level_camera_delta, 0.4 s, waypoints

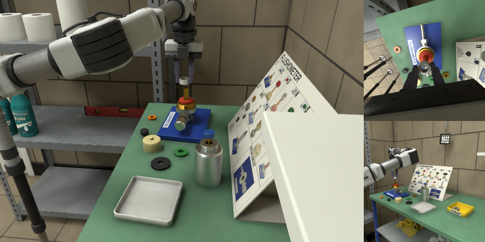R 5 305 856, 0 100 1, 99 0 -11, 31. Base. Camera 477, -1 47 88, 100 1 0

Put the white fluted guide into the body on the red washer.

R505518501500500499489 B500500500
